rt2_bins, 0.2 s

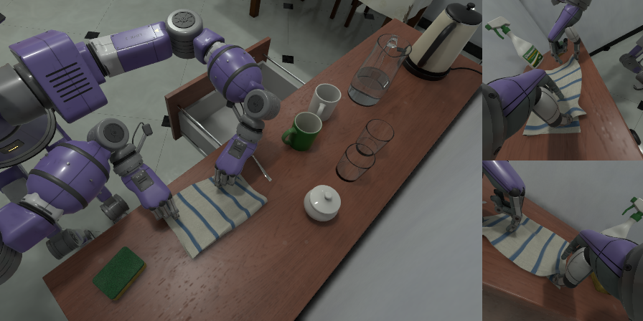R 455 196 870, 26 4 -97, 97 -5 25, 25, tips 16 19 124, 15 75 125, 6 44 73, -10 40 65. L 482 363 865, 2 -9 -100, -25 96 -9, 25, tips 15 -19 124, 15 -74 125, 7 -44 74, -10 -40 66. Camera 728 101 1545, -32 41 -85, 70 71 8

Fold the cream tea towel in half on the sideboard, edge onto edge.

0 120 128 132 128 138 130 188 128 128 128 128 128 128 128 128 128 128 128 128 128 128 135 128 128 128 188 128 128 128 128 128 128 128 128 128 128 128 128
